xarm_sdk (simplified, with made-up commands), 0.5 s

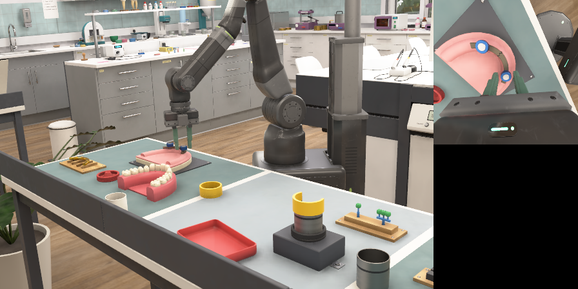R 407 80 62, 0 0 -100, -97 -24 0, 33. Base. Camera 228 1702 515, 4 -96 -27, -100 -3 -5
arm.set_servo_cartesian([407.2, 79.9, 62.4, 180.0, 0.1, -76.3])
arm.set_gripper_position(252)
base.move(0.0, 0.0, 0.0)

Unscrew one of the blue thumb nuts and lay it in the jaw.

arm.set_servo_cartesian([407.1, 80.4, 62.8, 179.9, 0.0, -84.2])
arm.set_gripper_position(0)
base.move(0.0, 0.3, 0.0)
